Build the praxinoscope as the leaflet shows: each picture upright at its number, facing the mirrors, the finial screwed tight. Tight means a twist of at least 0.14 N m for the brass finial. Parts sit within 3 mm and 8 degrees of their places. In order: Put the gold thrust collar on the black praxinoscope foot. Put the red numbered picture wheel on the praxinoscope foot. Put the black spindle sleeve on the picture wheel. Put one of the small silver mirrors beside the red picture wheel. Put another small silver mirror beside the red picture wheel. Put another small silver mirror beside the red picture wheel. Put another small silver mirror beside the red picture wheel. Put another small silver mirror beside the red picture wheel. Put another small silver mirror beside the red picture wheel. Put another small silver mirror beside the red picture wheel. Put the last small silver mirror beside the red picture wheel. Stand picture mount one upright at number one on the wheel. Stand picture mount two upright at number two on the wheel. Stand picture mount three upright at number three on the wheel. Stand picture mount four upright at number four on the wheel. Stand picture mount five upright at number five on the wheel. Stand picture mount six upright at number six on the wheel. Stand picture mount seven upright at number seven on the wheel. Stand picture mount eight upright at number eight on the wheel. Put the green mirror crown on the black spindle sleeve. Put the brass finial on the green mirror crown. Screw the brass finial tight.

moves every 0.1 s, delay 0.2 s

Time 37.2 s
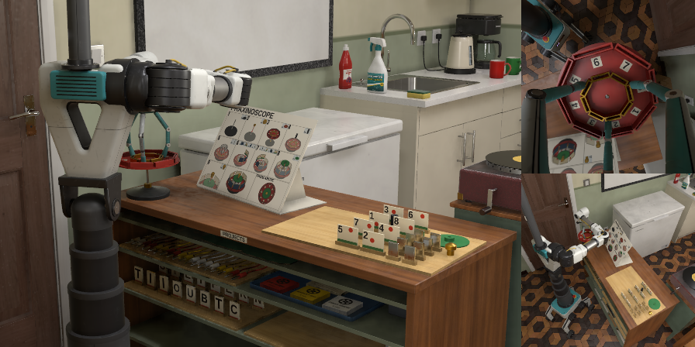C514 R409649894500600501506499600096t500445699i547526700m453527700e478587833

R499529499
R499532499e500515497
R499529499e500513497
R499525499e500511497
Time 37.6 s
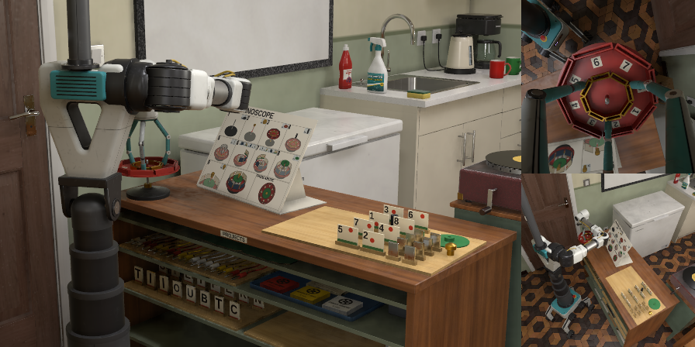C514 R409657893500600501506499600096t500445699i547526700m453527700e478591832

R499517499
R499510499
hold
Ri464475491m534474492
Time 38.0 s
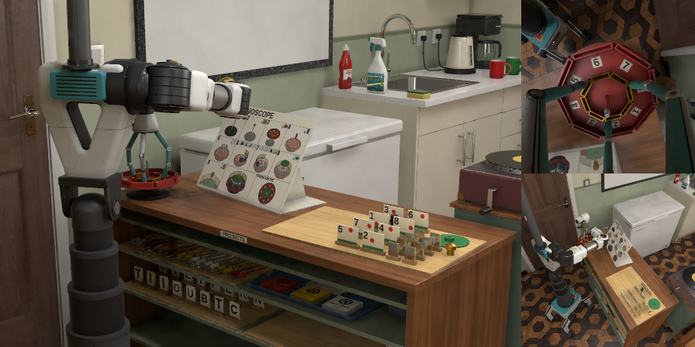C514 R409666893500600501506499600096t500445699i547526700m453527700e477594832

hold
hold
hold
hold
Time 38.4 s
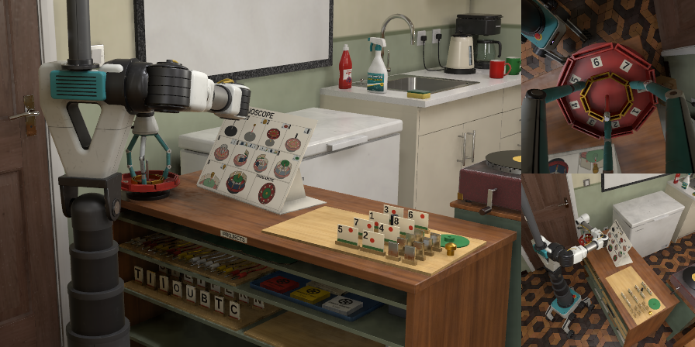C514 R409667894500600501506499600096t500444699i547526699m452527699e477595831

R499499498
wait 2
Rt500524498i474481495m526481496
Rt500508500i491493500m509493500
R499497498t500499500i501500500m499500500
R499496499t500499500i501500500m499500500
R499494499t500498500i501500500m499500500
R499490499t500498500i501500500m499500500
R499485499t500495500i505503500m496502500
R499480499t500495500i507504500m494504500
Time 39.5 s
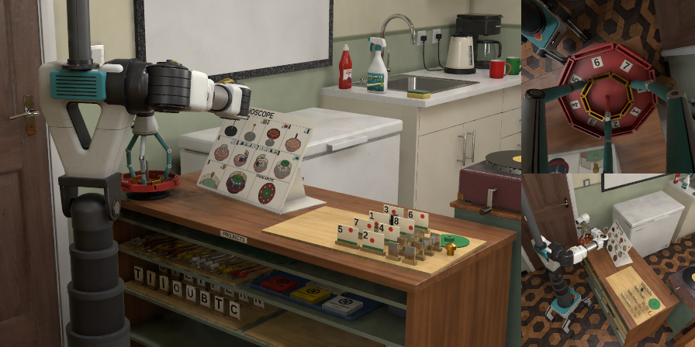C514 R409666893500600501506499600102t500442699i549528699m450528700e477595831

R499478500i505503500m496503500
R499478500i501501500
R499482499
R499486499
